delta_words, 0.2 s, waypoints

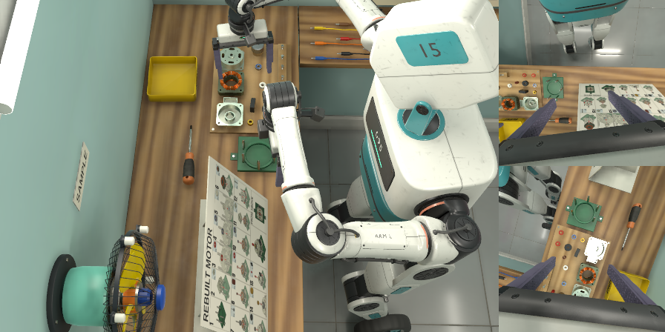R -20 1399 1036, 3 99 -11, -99 2 -14, 128. L 58 1295 700, 0 100 0, 14 0 -99, 128. Base. Camera 1578, 0 89 46, 100 1 0

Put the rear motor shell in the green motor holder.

R left 12 down 6 near 14 tipaway 2 cw 5 L right 0 tipaway 0 B500500500
